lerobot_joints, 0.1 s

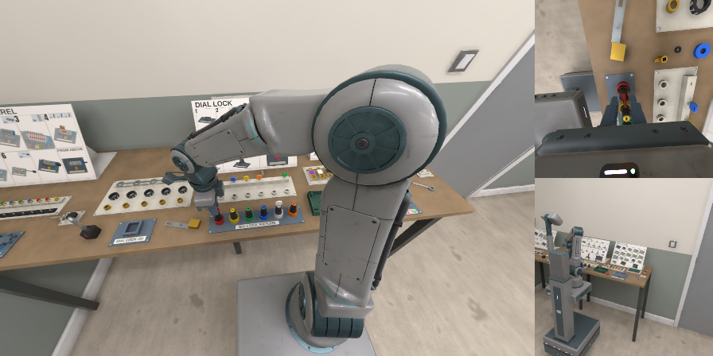R joints 8 10 58 118 -12 56 -35, 343 270 86, 3 0 -100, 100 1 3, 20. Torso joints 400. Base. Head -7 46. Camera 4 141 562, 69 -8 -72, -11 -99 0
{"j1.pos": 8.3, "j2.pos": 10.0, "j3.pos": 57.8, "j4.pos": 118.3, "j5.pos": -12.0, "j6.pos": 56.0, "j7.pos": -34.8, "grip.pos": 18, "t1.pos": 399.8, "forward.pos": 0.0, "left.pos": 0.0, "turn_left.pos": 0.0, "pan.pos": -6.6, "tilt.pos": 46.3}

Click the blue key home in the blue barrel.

{"j1.pos": 10.3, "j2.pos": 7.0, "j3.pos": 58.5, "j4.pos": 115.6, "j5.pos": -8.5, "j6.pos": 60.1, "j7.pos": -38.3, "grip.pos": 18, "t1.pos": 399.9, "forward.pos": 0.0, "left.pos": 0.0, "turn_left.pos": 0.0, "pan.pos": -6.5, "tilt.pos": 46.3}
